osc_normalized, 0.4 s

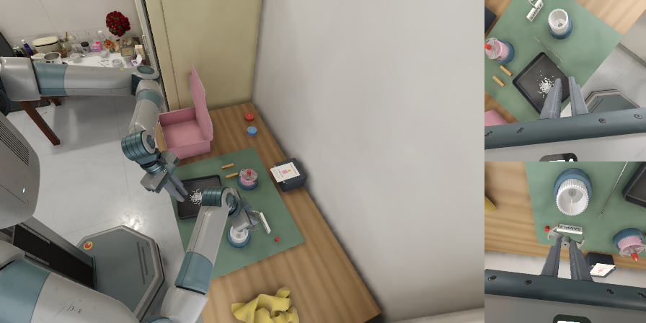R 714 -241 152, 51 0 -86, 1 100 0, 18. L 498 -94 206, 29 -19 -94, -69 -72 -7, 15. Base. Camera 488 -554 989, 27 54 -80, 92 -38 6

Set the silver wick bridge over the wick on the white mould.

[-0.193, 0.012, -0.036, 0.000, 0.000, 0.000, 1.00, 0.000, 0.000, 0.000, 0.000, 0.000, 0.000, 0.76, 0.000, 0.000, 0.000]
